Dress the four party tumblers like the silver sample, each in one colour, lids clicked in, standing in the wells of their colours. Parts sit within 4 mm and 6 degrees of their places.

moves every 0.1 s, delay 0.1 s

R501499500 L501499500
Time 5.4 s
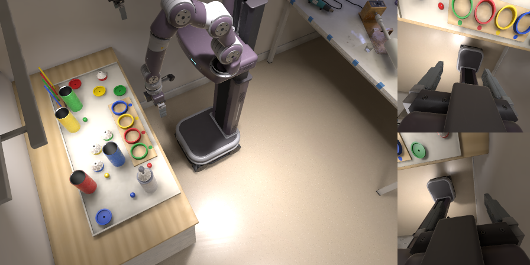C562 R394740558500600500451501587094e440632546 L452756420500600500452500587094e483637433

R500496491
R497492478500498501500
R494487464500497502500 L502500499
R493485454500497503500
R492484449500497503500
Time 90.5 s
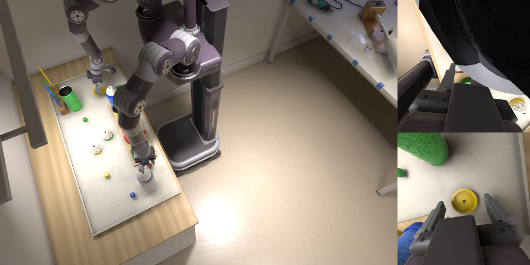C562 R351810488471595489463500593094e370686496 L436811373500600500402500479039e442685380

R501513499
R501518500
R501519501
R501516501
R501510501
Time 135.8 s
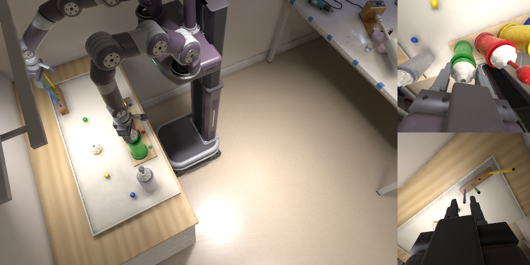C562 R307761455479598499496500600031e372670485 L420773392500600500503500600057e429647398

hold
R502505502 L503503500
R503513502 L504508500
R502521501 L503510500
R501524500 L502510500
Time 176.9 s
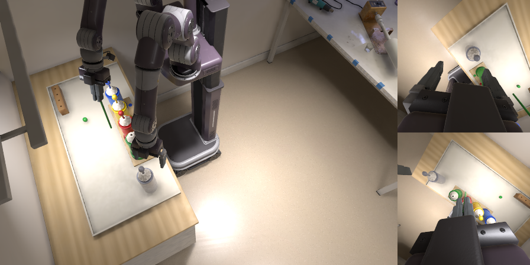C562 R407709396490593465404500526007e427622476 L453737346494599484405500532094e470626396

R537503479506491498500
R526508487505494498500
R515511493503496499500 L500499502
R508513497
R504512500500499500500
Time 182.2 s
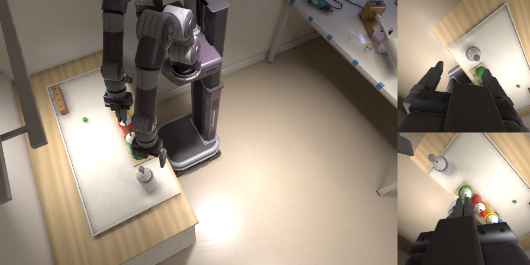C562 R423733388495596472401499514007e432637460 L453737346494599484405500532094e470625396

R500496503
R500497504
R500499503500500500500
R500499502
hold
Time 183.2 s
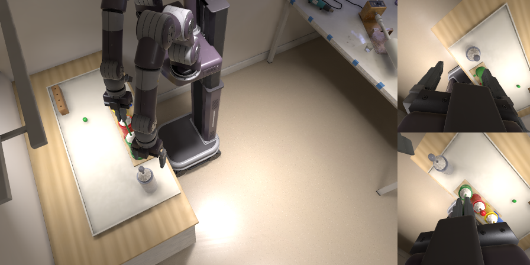C562 R423732389496596472401500514007e432636461 L453737346494599484405500532094e470625396

hold
R500499502
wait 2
R501501502
R501503502
R501504502
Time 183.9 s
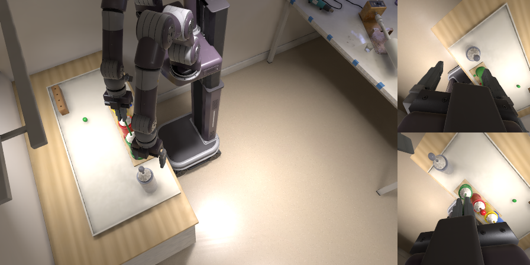C562 R423733390496596472401500514007e432635461 L453737346494599484405500532094e470625396

R501504502
R501504502
R500504502
R500504501
R500504501
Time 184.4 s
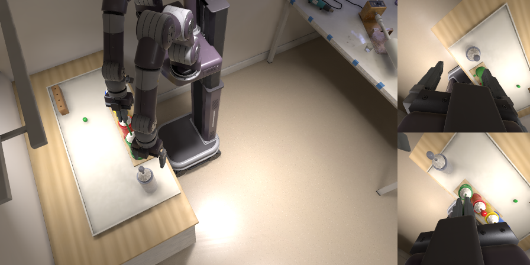C562 R423735390496596472401500514007e432637460 L453737346494599484405500532094e470625396

R501502502
R501500502
hold
hold
R500504502
R500509502
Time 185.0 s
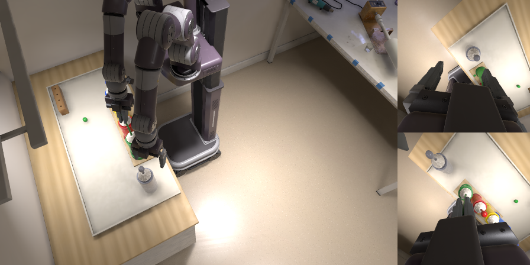C562 R424736390496596472401500514007e432637460 L453737346494599484405500532094e470625396

R500514501
R501518501
R501523502
R501526502
R500529502
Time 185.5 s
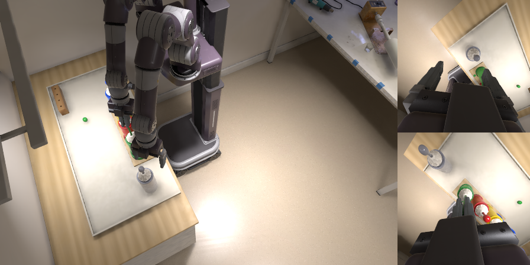C562 R424746390496596473401500514007e432642456 L453737346494599484405500532094e470625396

R500530502
R501529502
R501527502
R501523502
R500520502
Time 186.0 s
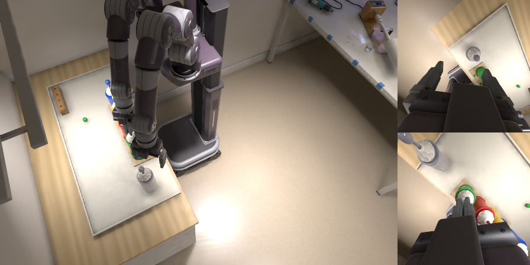C562 R424762390496596473401499514007e431653451 L453737346494599484405500532094e470625396

R500515502
R500510502
R501505501
hold
hold
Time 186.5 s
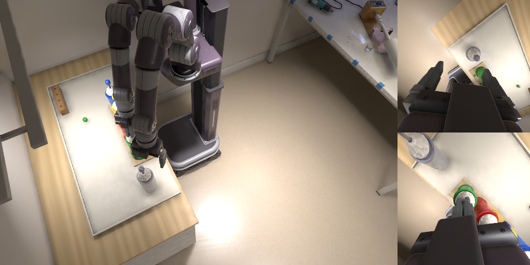C562 R424768390496596473401499514007e431658449 L453737346494599484405500532094e470625396

hold
R500498502500500499517
hold
R500499502500500500500
hold
R501491501
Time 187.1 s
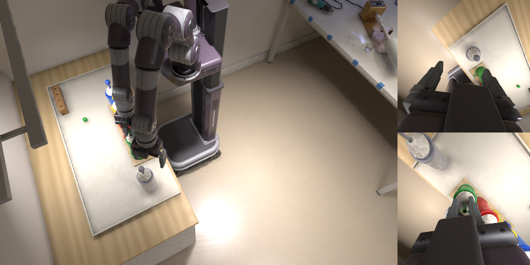C562 R423768390496596473401500514024e430658449 L453737346494599484405500532094e470625396

R501476501
R499467502
R497469504500501500500
R491476507500502500500
R485482511501503500500
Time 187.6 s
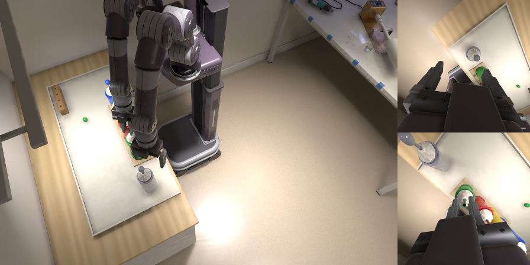C562 R423757390496596472401500514024e431650452 L453737346494599484405500532094e470625396

R474487517501506500500
R462492523501509500500
R455500529502511499500
R452506531502513499500
R452511531502513500514
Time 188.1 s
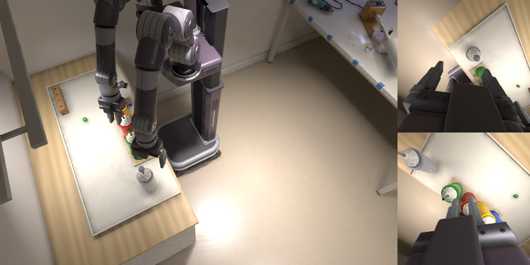C562 R407752399494597475404500526024e422644458 L453737346494599484405500532094e470625396

R453515531502512500500
R454519530502512500500
R455521529502513500500
R455523529502513500500
R456525529501512500500
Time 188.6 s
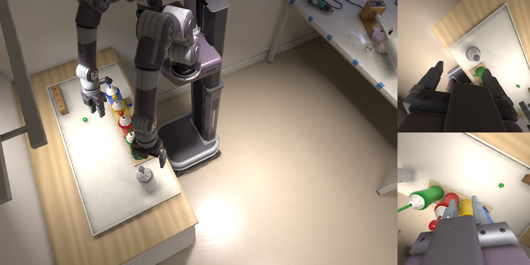C562 R383761414490597480412500547038e407648462 L453737346494599484405500532094e470625396

R457527528501511500500
R458529528501511499500
R460532527502511499500
R462535526501511500500
R463537524501510500500
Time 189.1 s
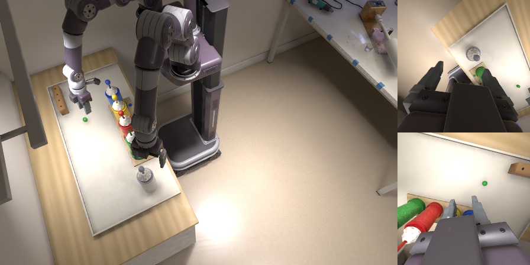C562 R360775427488598485423501564038e392661466 L453737346494599484405500532094e470625396

R466540523501509500500
R470543521501508500500
R474546518500507500500
R481545513500505501500
R489539508500503501500
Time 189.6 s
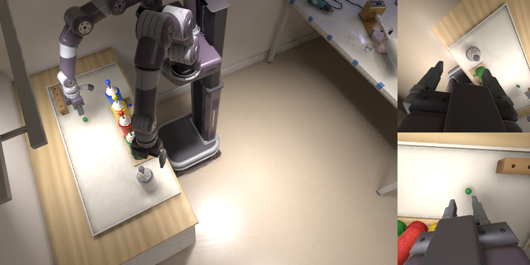C562 R343797437488599488434501575038e380684472 L453737346494599484405500532094e470625396

R496528504
R499519502
R500511501
R500505501
hold
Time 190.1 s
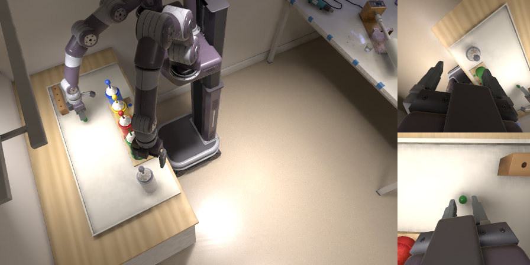C562 R340811439487599489436500577038e380699474 L453737346494599484405500532094e470625396

hold
R501500501
hold
hold
hold
R503505501
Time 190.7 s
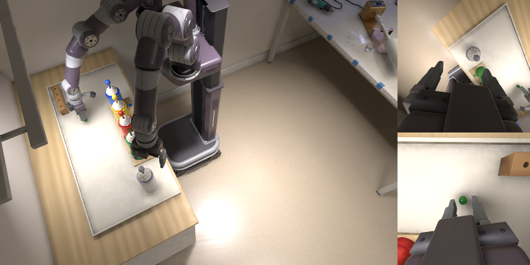C562 R340811439487599489436500577038e380700474 L453737346494599484405500532094e470625396

R506512500
R505518500
R502519501
R501516502
R501510502
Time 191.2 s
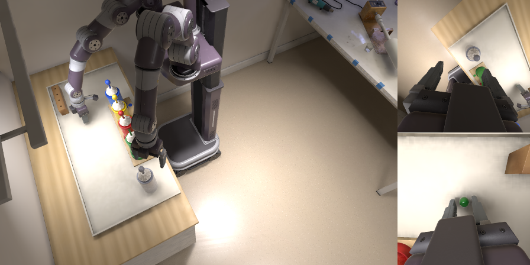C562 R341818439487599489436500577038e382707474 L453737346494599484405500532094e470625396

R501504501
R501501501
hold
hold
R500499501500500500481
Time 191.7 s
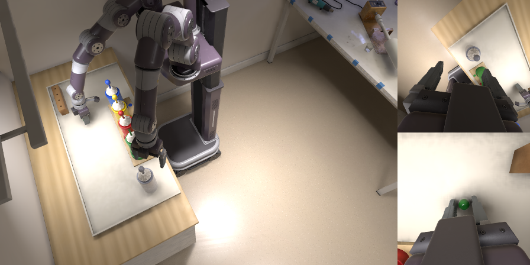C562 R342821439487599489436500577038e383711475 L453737346494599484405500532094e470625396

hold
hold
R501499502500500500493
R501496502
R501483501
R501468500
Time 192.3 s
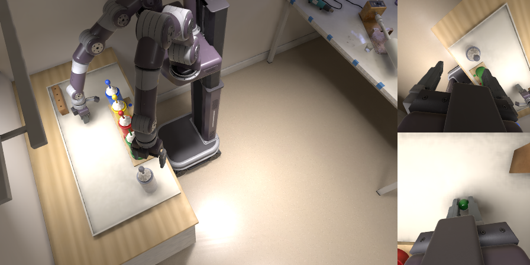C562 R342821439487599489436500577023e383711475 L453737346494599484405500532094e470625396

R504454498500499500500
R509447495500498500500
R517446491500496499500
R524449487501494499500
R530453483501492499500
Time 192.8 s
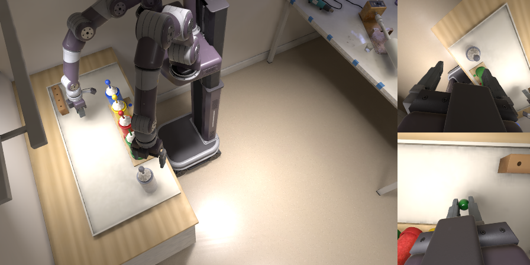C562 R345799437486598488434500575023e382685471 L453737346494599484405500532094e470625396

R533456480500491499500
R536459479500490499500
R537461478500490499500
R539464477500489499500
R541466476500489500500
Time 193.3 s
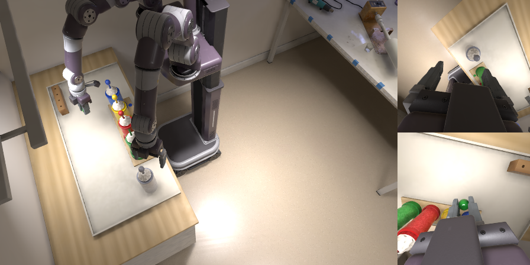C562 R362777426488598486423500564023e393662465 L453737346494599484405500532094e470625396

R542467474500488500500e528473488 Le500500500
R543469474500488499500
R544471474500488499500
R544473473500488499500
R546474473500488500500
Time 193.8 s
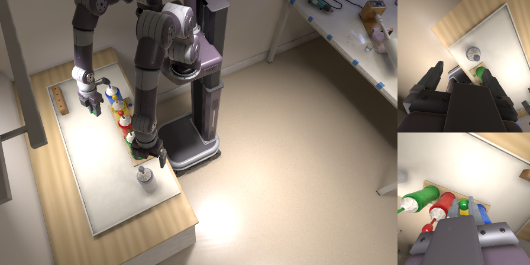C562 R383760413491598484412500547023e407649460 L453737346494599484405500532094e470625396

R546476473500488500500
R547478472500487499500
R547480471500487499500
R547485472500488499500
R544490473500489500500
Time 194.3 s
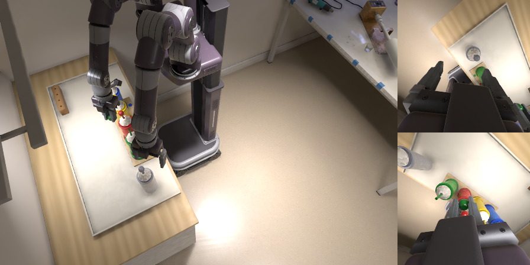C562 R407749398495599484404500526023e422644457 L453737346494599484405500532094e470625396

R533497480499492500500
R520503489499495499500
R510506496
R505506499500499500500
R503507500
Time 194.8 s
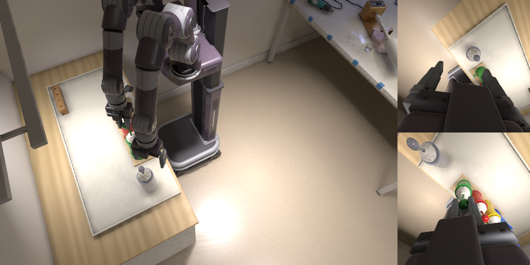C562 R422748389498599483401500514023e430648453 L453737346494599484405500532094e470625396

R502508501
R501505502
R500502501
hold
hold
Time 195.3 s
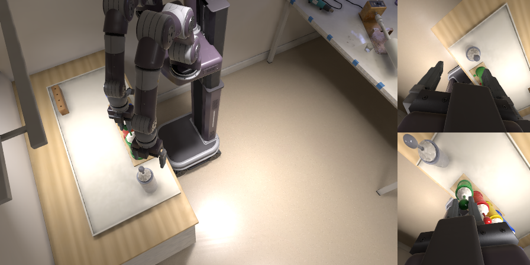C562 R423751389497599483401500514023e431650452 L453737346494599484405500532094e470625396

hold
R501499502
hold
hold
R501503504
R502507506
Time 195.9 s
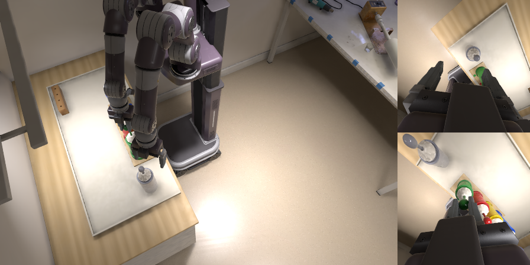C562 R423752389497599483401500514023e431650452 L453737346494599484405500532094e470625396

R503510508
R503510507
R502508505
R501507503
R500508502
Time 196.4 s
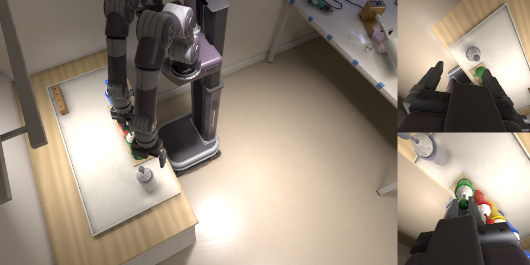C562 R424757391497599483401500514023e431652451 L453737346494599484405500532094e470625396

R500508501
R500508501
R501507502
R501504502
hold
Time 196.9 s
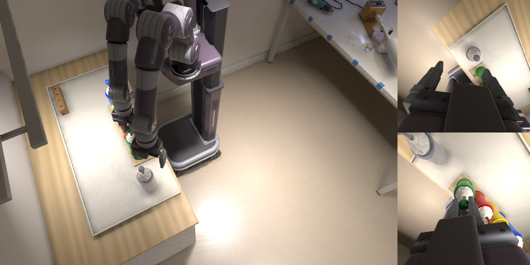C562 R424761391497599483401500514023e431655450 L453737346494599484405500532094e470625396

R500500502
hold
R500500502500500500511
hold
hold
hold
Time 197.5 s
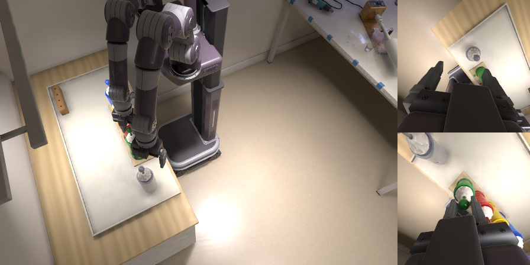C562 R424762391497599483401500514034e431655450 L453737346494599484405500532094e470625396

R501496501
R501484501
R501471503
R502459510
R504455519500499500540
